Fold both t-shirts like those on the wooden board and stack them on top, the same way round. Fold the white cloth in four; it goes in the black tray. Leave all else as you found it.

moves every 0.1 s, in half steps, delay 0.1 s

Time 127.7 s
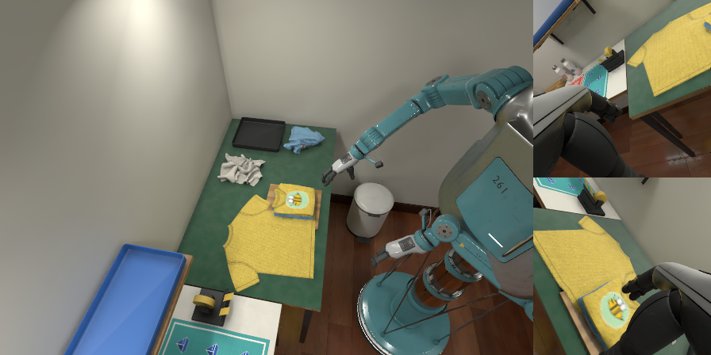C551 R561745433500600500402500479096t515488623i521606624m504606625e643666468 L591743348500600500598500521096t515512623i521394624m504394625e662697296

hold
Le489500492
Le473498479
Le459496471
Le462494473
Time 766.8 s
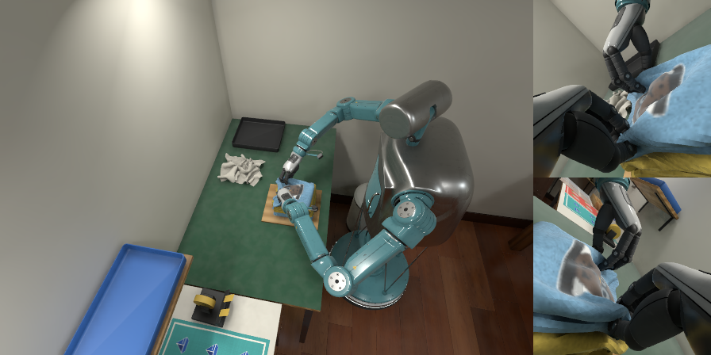C551 R509776458479595479433470432002t516542622i521559624m504559625e586736536 L504776429489596527538529412000t516458622i522443625m504444624e546742328

R501500504503500497500t499496501i500499500m501501500 L501500496t499509502i499496500m500496501
R503500506t499490502i500504501m500504501 L501500496499498499500t499511502i500493501m500494501
R504500504501500499500t499490502 L501500496497498497500t500506501i500496501m500497501
R503500503503500497500t500489501i500508500m500506500 L503500497496500499500t500505500i500496500m500496500
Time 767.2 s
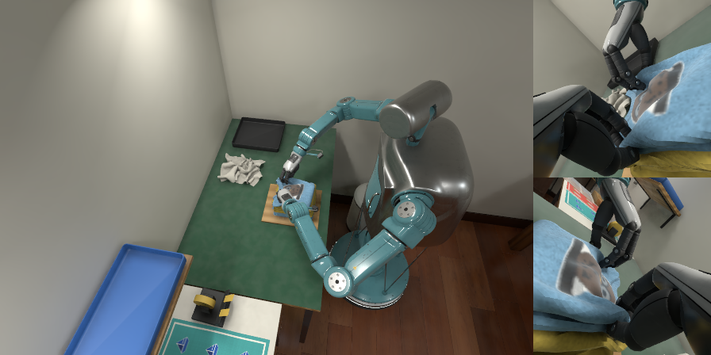C551 R510776459481596481433473431007t515538623i521559625m504560625e586736537 L504776428489596525539528412013t515467624i521438625m504439625e546741328

R503500503t500496501i500503500m500502500 L501498496t500501500i500499500m500498500
R503500503503500497500t500495500i500505500m500505500 L501498496497500500500t500504500i500496500m500495500
R503500503t500498500i500502500m500502500 L501500496496500499500t500502500i500498500m500498500
R503500503501500499500t500495500i500505500m500505500 Lt500505500i500495500m500495500
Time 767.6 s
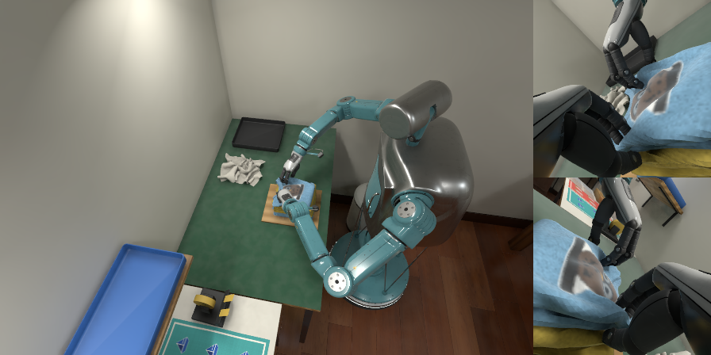C551 R511776460483597482432475431021t515529625i521565625m504565625e586735537 L504776427490597523539525411022t515471624i521435626m504435626e546741328

R503500503503500497500t500498500i500501500m500502500 L500500497499500499500t500502500i500499500m500499500
R503500503t500495500i500505500m500505500 L501498496499500499500t500505500i500495500m500495500
R503500503501500499500t500496500 L501498496497500497500
hold
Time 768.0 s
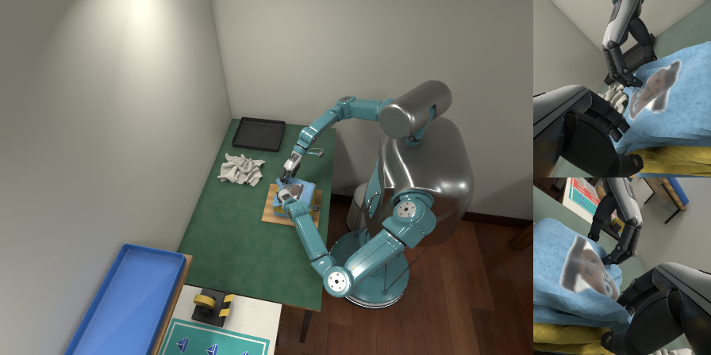C551 R511776461484597484432477431029t515525624i521569625m504569625e585734537 L505776426491597521539523411029t515475624i521431626m504431626e546740328

hold
hold
hold
R503490506503500497500 L501494493499500501500
R504482510504500496500 L501486487496500501500
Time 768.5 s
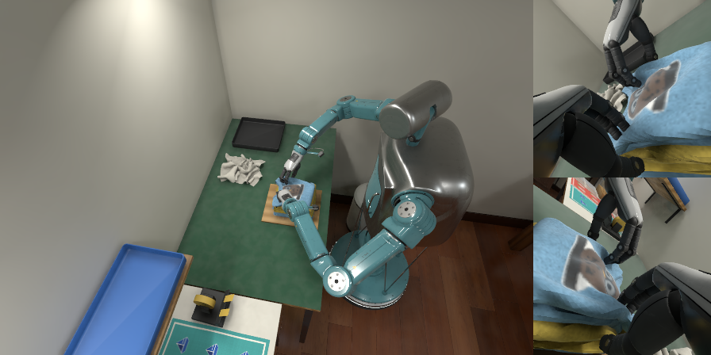C551 R512776461484597484432478431035t515522624i521572625m504572625e586734537 L505776426492598520539522411035t515478624i521428625m504428626e545740328

R503472511504498496500 L500474489494500500500
R501468510504498493500 L500468492494502497500
R499462507506498494500 L497464494494502497500
R497460503504498496500 L496462496494502497500
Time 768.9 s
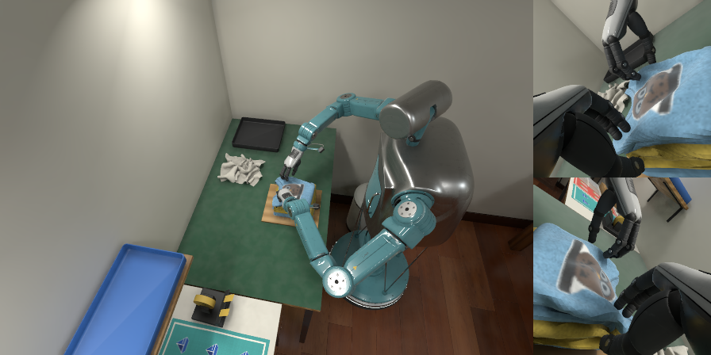C551 R512771463488598487431482429036t515522624i521572625m504572625e584731538 L505771423492598517539519410035t515478624i521428625m504428626e544737327

R496458501504498496500 L496460499494504497500
R494460503504498496500e482474499 L494460500493504499500
R492462503504498496500e480472497 L493460501493502499500
R492466503504498496500 L492464503494502497500
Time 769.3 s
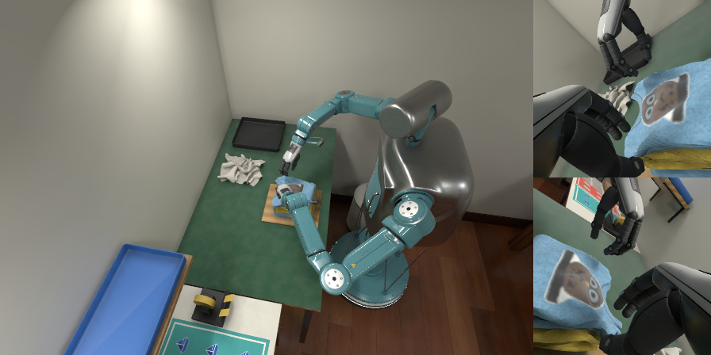C551 R512763464491599490432487428036t515522624i521572625m504572625e581726538 L504763423494599513537514408035t515478624i521428625m504428626e541733328

R493472501503498497500 L493470501
R494480500501498499500 L493478501499502499500
R496488499
L499496501
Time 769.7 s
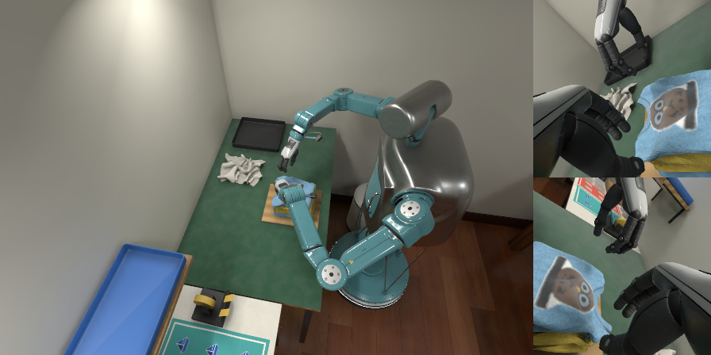C551 R510757465493599492433490427036t515522624i521572625m504572625e578722538 L503757423496599510536511407035t515478624i521428625m504428626e538729330

L500500500
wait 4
L499502499
hold
hold
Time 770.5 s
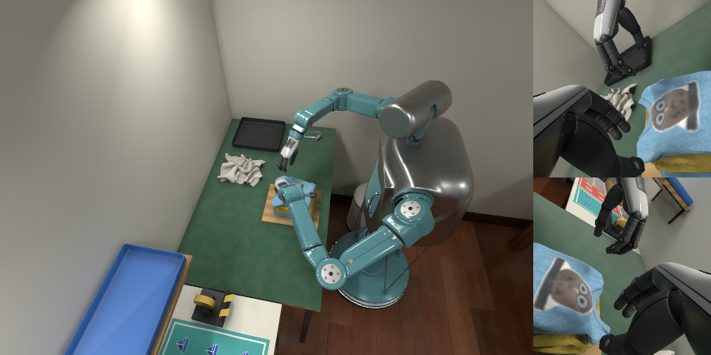C551 R510756464493599492433490427036t515522624i521572625m504572625e578722538 L502757423496599510536511407035t515478624i521428625m504428626e538729330

hold
R493500507501506499500i500499500 L493500504499492499500i500501500
R485502513501512499500t500501500i500498500m500499500 L487500510499484499500t500498500m500501500
R475502517500520500500 L479500516499478501500t500499500i500502500m500502500
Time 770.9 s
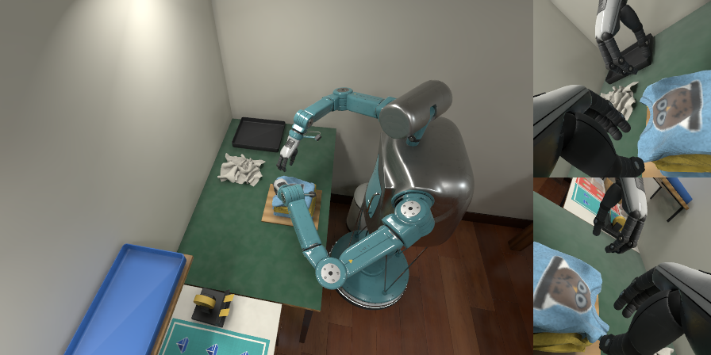C551 R509756465494600493431490428035t515521624i521572625m504572625e578722537 L501757423496599510540510409035t515478624i521428625m504428626e538729331

R469504520500524500500t500502500i500498500m500498500 L475502520499474501500t500498500i500502500
R466504523500526500500t500505500 L470502521499470499500t501496499i500503499m500502499
R466502526501526499500t500502500i500499500m500498500 L470502521499470499500t500498500i500502500m500502500e486496531
R468502524501526499500t500504500i500498500 L470500521500470500500t500496499i500503499m500502499
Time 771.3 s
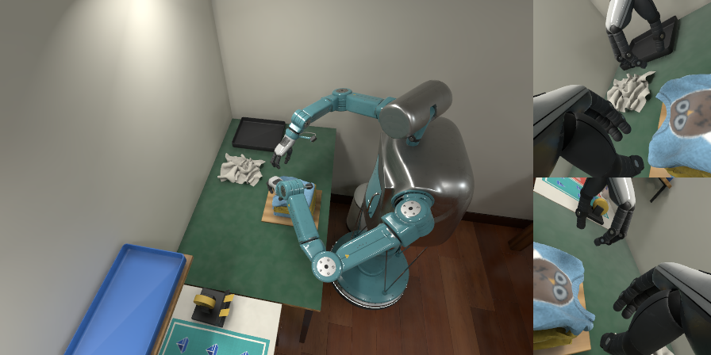C551 R502757470493600494420491441030t515525624i521570625m504570625e577722537 L496757427495600508557509418030t515475624i521431625m504430625e535729336

R468502521500526500500t501508498i500494499m500496499 L472502520499470501500t500500501i500501500m500502500
R469502520500524500500t500501500i501500500m500499500 L475502520499472501500t500497500i500501500
R472502520501522501500t500504499i500498500m500498500 L476502519500474500500t501493499i500504500m500502500
R479502516501518501500t499496501i500501501m500500501 L480500514500480500500t500499500i500499500m500500501
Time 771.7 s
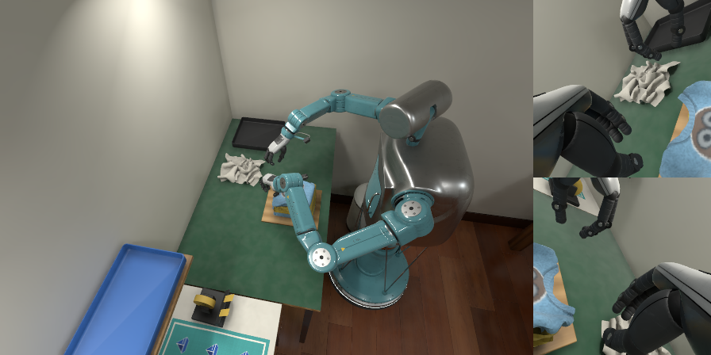C551 R496758474493600496410492457023t515529624i521567625m504568625e575723535 L490757431493600506572509431026t515473624i521432625m504432625e533729344

R486502511500512500500 L486500509499486501500t500502500i500500501
R493500504500506500500
Rt500499500 L499500501500498500500
R500500500 Lm500501499
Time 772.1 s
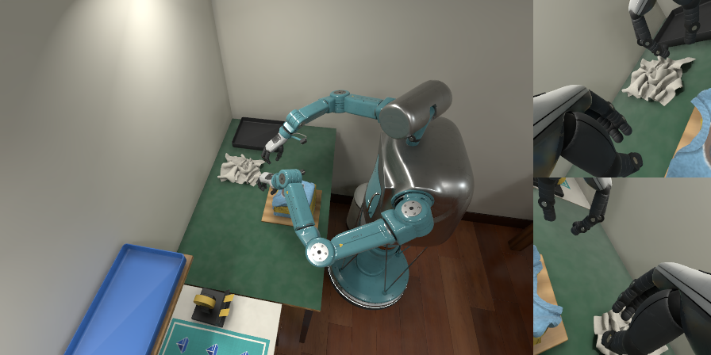C551 R493758476492600496407492464026t515526624i521567626m504568626e574723534 L488758433493600505578508438026t515473624i521433626m504432626e532729348

hold
Li500500499
B504500496
B516497484
B532493469
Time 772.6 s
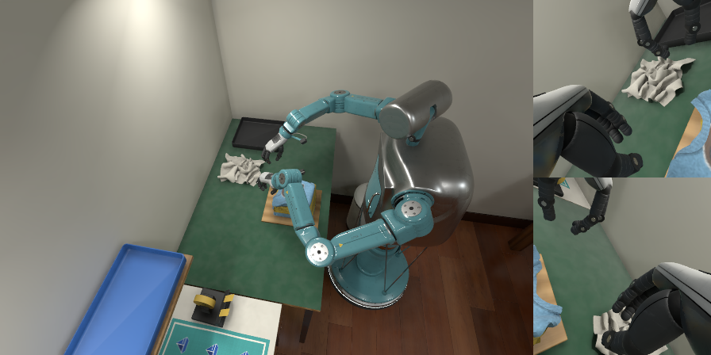C551 R493758477492600497407491464026t515527624i521567626m504568626e574723534 L487757434493600505578509438025t515474624i521433625m504433625e531729348

B543490458
B546490454
B541491459
B529494471
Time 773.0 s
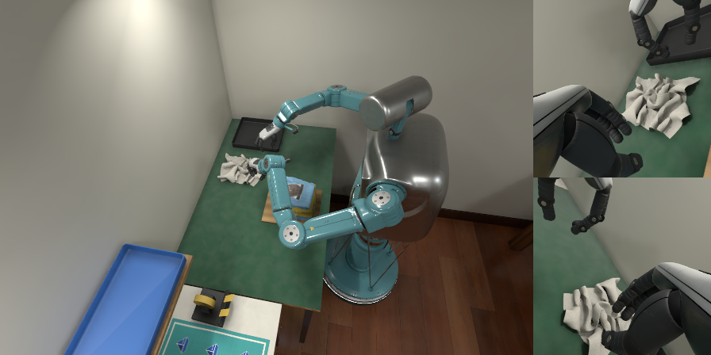C551 R485758500492600498404492475026t515526624i521567626m504568626e572723547 L474758457494600506570508429025t515474624i521433625m504433625e508729367

B513497486
hold
hold
hold
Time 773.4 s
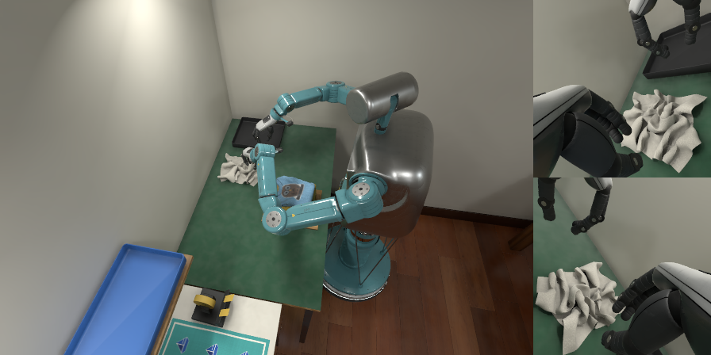C551 R482758511492600498402492480026t515526624i521567626m504568626e572723553 L469758469494600506566508425026t515474624i521433625m504433625e498729377

hold
L499502501
hold
hold
